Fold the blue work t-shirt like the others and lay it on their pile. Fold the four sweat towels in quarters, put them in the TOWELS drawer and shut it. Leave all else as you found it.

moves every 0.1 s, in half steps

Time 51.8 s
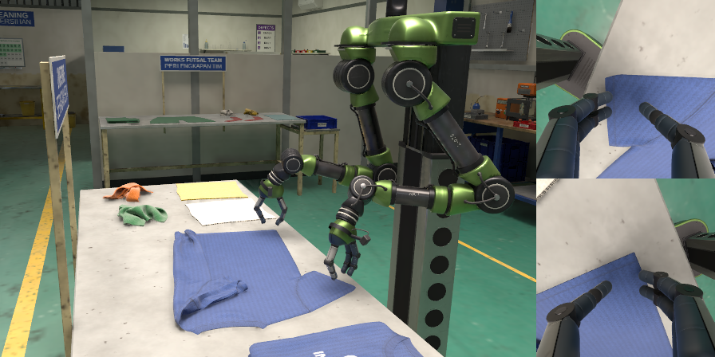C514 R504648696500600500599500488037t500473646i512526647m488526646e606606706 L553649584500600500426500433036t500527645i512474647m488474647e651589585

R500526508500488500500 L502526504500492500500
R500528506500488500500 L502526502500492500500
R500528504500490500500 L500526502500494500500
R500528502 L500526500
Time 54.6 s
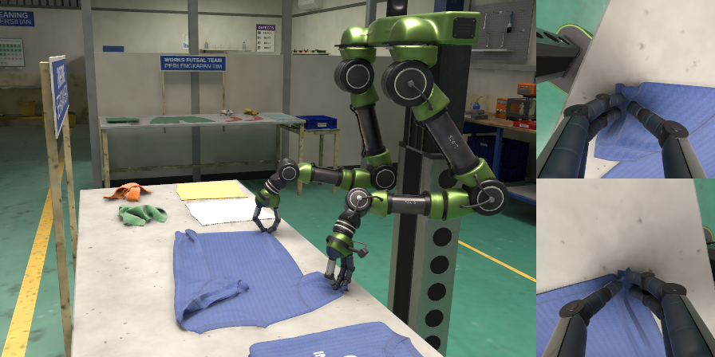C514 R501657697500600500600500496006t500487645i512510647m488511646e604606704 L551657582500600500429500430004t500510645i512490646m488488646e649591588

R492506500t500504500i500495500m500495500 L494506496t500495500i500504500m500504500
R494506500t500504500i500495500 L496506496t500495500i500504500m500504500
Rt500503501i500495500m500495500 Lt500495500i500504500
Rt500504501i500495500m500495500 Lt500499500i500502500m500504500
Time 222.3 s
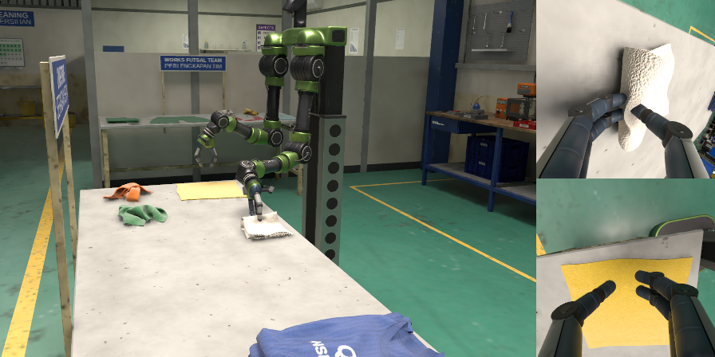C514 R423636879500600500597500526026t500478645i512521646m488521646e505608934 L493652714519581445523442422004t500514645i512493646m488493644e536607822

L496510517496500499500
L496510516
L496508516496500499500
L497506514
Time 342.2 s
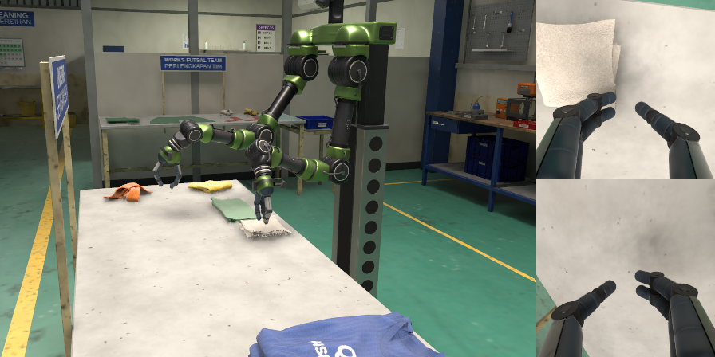C514 R400627746486599495598514517026t500478645i512521647m488521647e491587806 L498640679500600501533501406026t500522645i512479646m488479646e565608735

B500470499
B500461499
B499452499
B499445499
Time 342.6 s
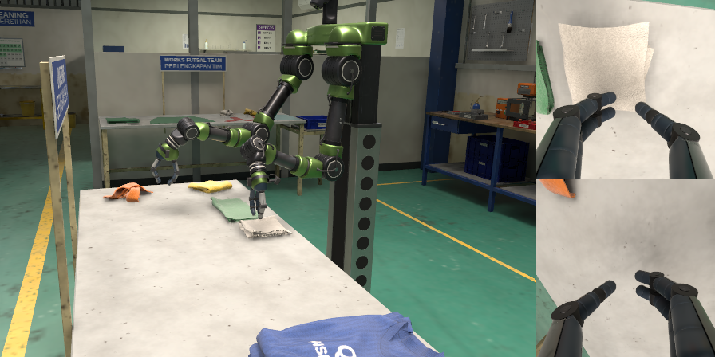C514 R394627762487599495598514517026t500478645i512521647m488521647e485587822 L492640695500600501533501406026t500522645i512479646m488479646e560608750

B499439498
B500435498
B500433499
L500498502 B499432499
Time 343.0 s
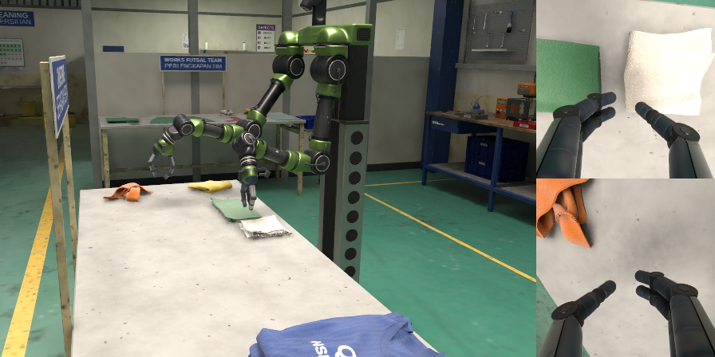C514 R385627789486599495598514516026t500478645i512521647m488521647e476587848 L482640721500600501533500405026t500522645i512479646m488479646e550608776

B499432498
B499434498
B500438499
B500444499
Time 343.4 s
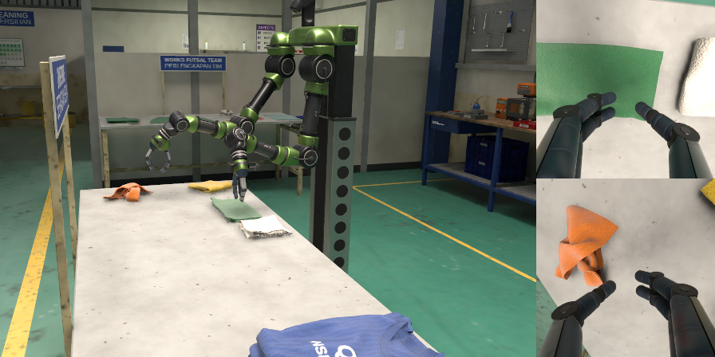C514 R375627817487599495598514516026t500478645i512521647m488521647e467587875 L472639749500600500532500405026t500522645i512479646m488479646e541608803

B500450499
B499458499
B499467499
B500477499
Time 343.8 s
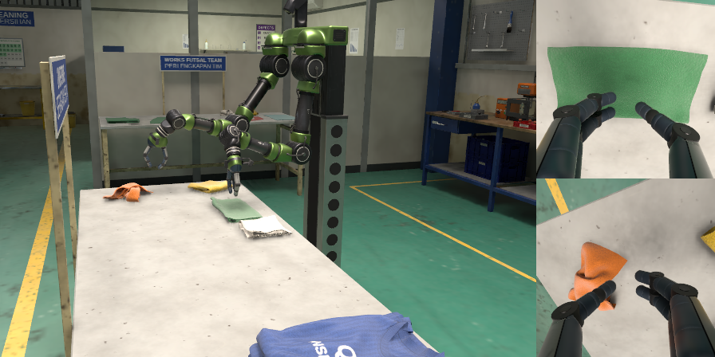C514 R369627835487599495598514515026t500478645i512521647m488521647e461587893 L466639767500600500532500405026t500522645i512479646m488479646e535608821

B500487499
hold
hold
hold
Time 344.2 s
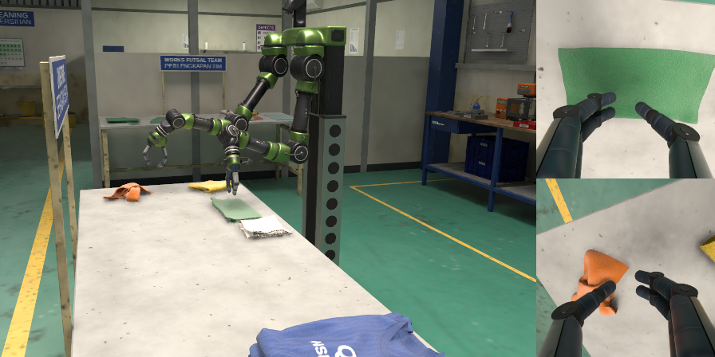C514 R368627838487599495598514515026t500478645i512521647m488521647e460586897 L465640770500600500532500405026t500522645i512479646m488479646e533608824

hold
hold
hold
hold
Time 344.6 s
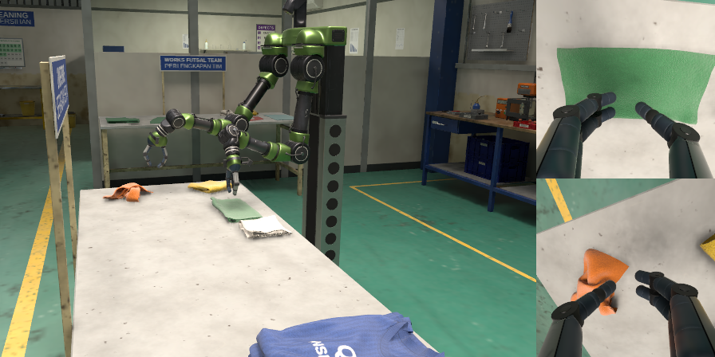C514 R368627838486599495598514515026t500478645i512521647m488521647e460587897 L465639770500600500532500405026t500522645i512479646m488479646e533608824

hold
hold
L504504499t500508500i500492500m500492500
L507508496t500515500i500485500m500485500
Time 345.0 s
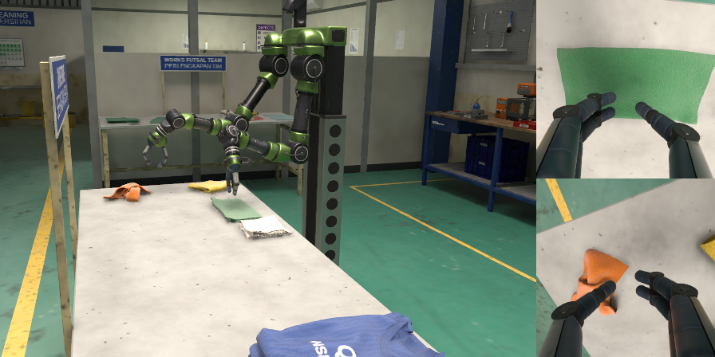C514 R368627838486599495598514515026t500478645i512521647m488521647e460587897 L465640769500600501532500405028t500523645i512478646m488478646e533608824

L510516492500498500500t500514500
L511522488500496500500
L512528486
L512532486500496500500
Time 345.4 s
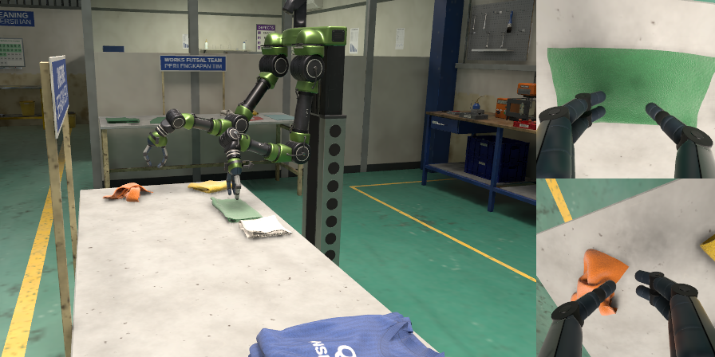C514 R368627838486599495598514515026t500478645i512521647m488521647e460587897 L467643767500600501533501406055t500536645i512465646m488465646e534608824

L511532490
L508534494498496501500
L505532497
L504534499
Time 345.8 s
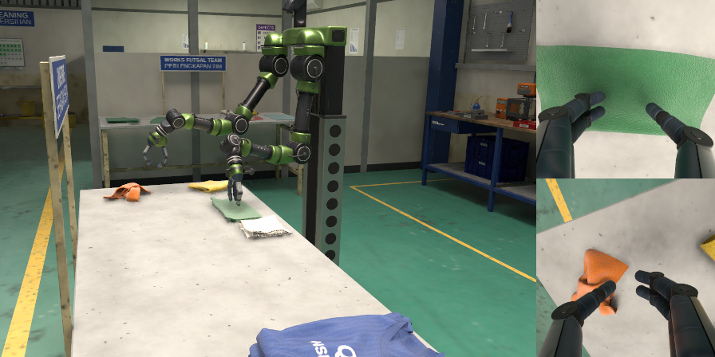C514 R368627838486599495598514515026t500478645i512521647m488521647e460587897 L468649766500600500535500406056t500537645i512464646m488464646e536608825

L502532500500498500500
L501532502
L500526502
L501520502
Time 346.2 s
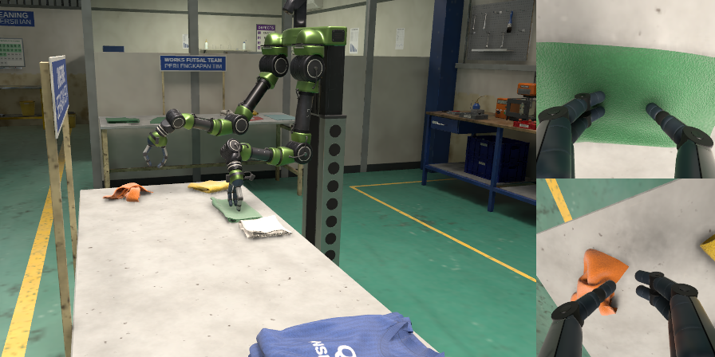C514 R368627838486599495598514515026t500478645i512521647m488521647e460587897 L468655766500600500536500407056t500537645i512464646m488464646e536608825

hold
L501506502
hold
L502506500
Lm500499501
Li500499501
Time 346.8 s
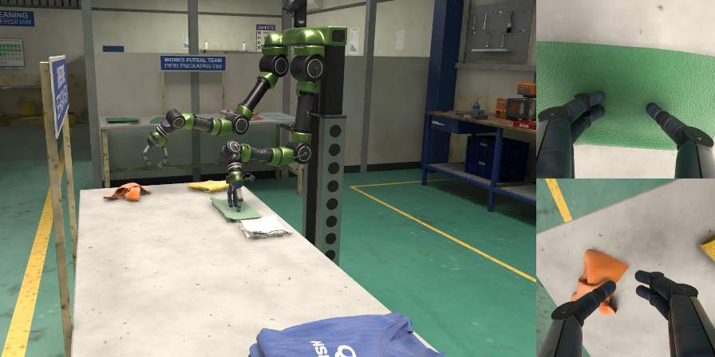C514 R368627838486599495598514515026t500478645i512521647m488521647e460586897 L468656766500600500536500407056t500537645i512464646m488464646e536608825

Lt500495500i500505500m500505500
Lm500505500
Li500505500
Lt500495500i500505500m500505500
Lt500495500
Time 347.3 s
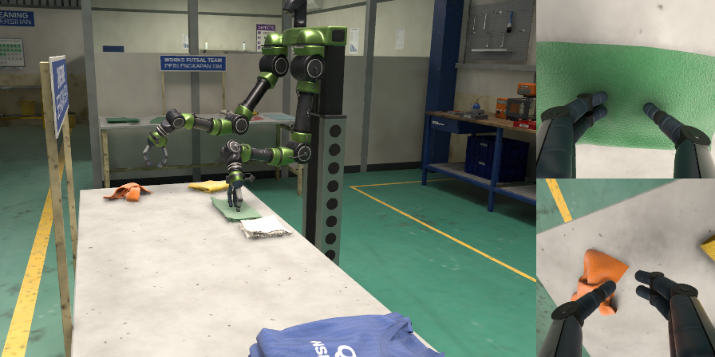C514 R368627838486599495598514515026t500478645i512521647m488521647e460586897 L468656766500600500536500407048t500533645i512468646m488468646e536608825

Li500504500m500505500
Lt500495500i500504500
Li500504500m500504500
Lt500495500i500504500m500504500
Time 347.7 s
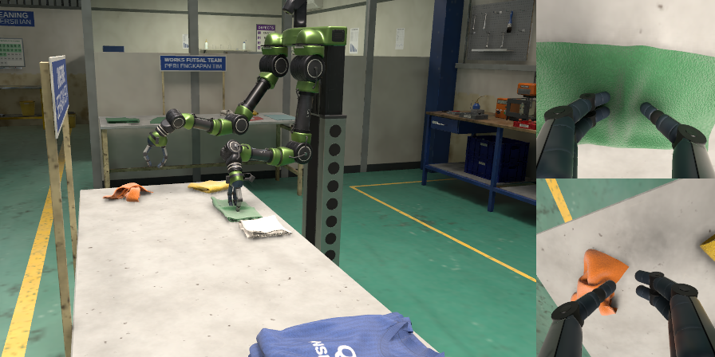C514 R368627838486599495598514515026t500478645i512521647m488521647e460586897 L468656766500600500536500407040t500528645i512471646m488472646e536608825

Lt500496500i500504500m500504500
Lt500496500i500504500m500504500
Lt500496500m500504500
Lt500496501i500504501m500504501
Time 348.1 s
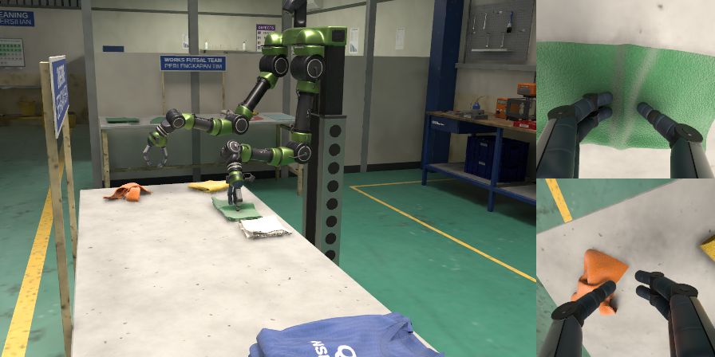C514 R368627838486599495598514515026t500478645i512521647m488521647e460586897 L468656766500600500536500407032t500524645i512475646m488475646e536608825

Lt500496501m500504501
Lt500496500i500504500m500504500
Lt500494500i500505500m500505500
Lt500494500i500505500m500505500
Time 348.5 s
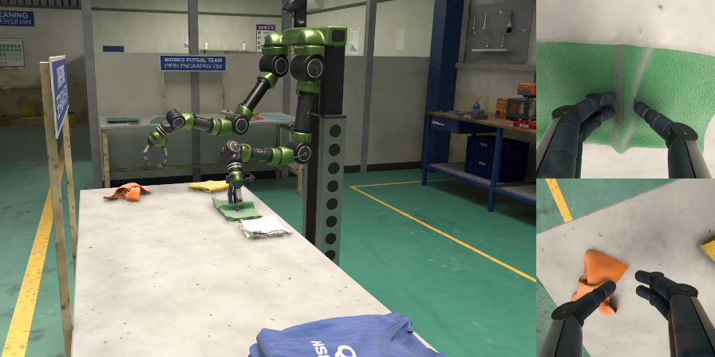C514 R368627838486599495598514515026t500478645i512521647m488521647e460586897 L468656766500600500536500407024t500519646i512479646m488479646e536608825

Lt500495500
Lt500495500i500504500m500504500
Lt500495500i500504500m500505500
Lt500495500i500505500
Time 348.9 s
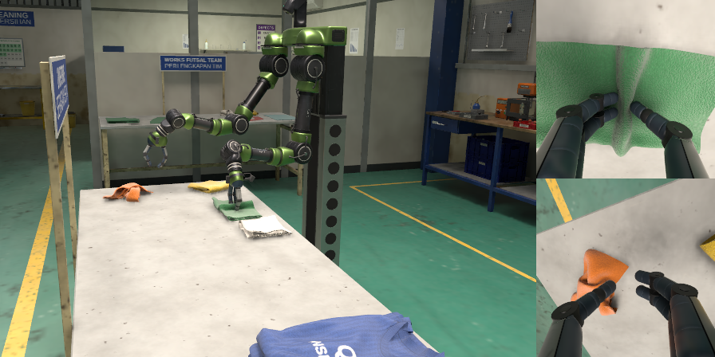C514 R368627838486599495598514515026t500478645i512521647m488521647e460586897 L468656765500600500536500407015t500514646i512482646m488483646e536608825

Lt500497500m500505500
Lt500500499i500505500m500505500
Li500505500m500505500
Li500505500m500505500
Li500506500m500505500
Lt500499500m500506500
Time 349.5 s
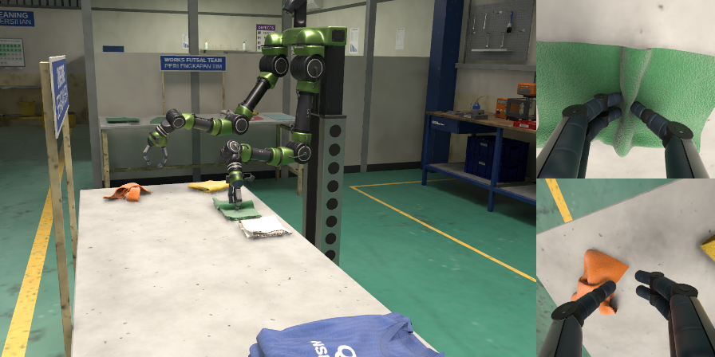C514 R368627838486599495598514515026t500478645i512521647m488521647e460586897 L468656766500600500536500407011t500515645i512487647m488489647e536608825

Lt500499500i500501500m500506500
Lt500499500m500506500
Lt500490496i500509497m500508497
Lt500480491i500516494m500514493
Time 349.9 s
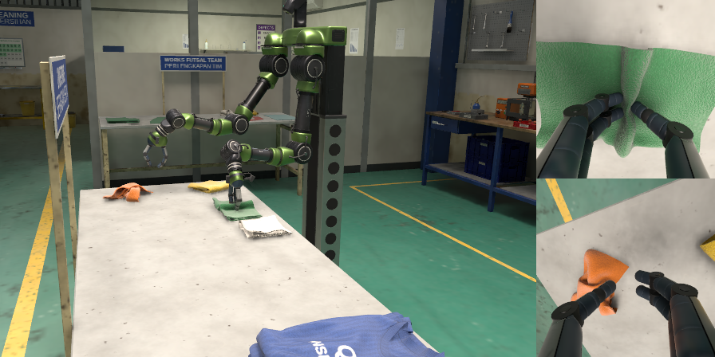C514 R368627838486599495598514515026t500478645i512521647m488521647e460586897 L468656766499600500536500407008t500515645i512489646m488492647e536608825

Lt500473486i500522490m500520489
hold
hold
Lm500518491
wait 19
L501496502
L501484502
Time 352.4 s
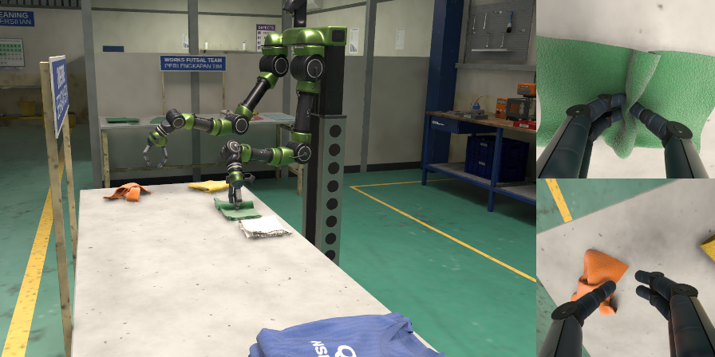C514 R368627838486599495598514515026t500478645i512521647m488521647e460586897 L468656766500600500536500407004t500513644i512492645m488493646e536608825

L501470502500502500500
L502456500
L502444500
L502436500
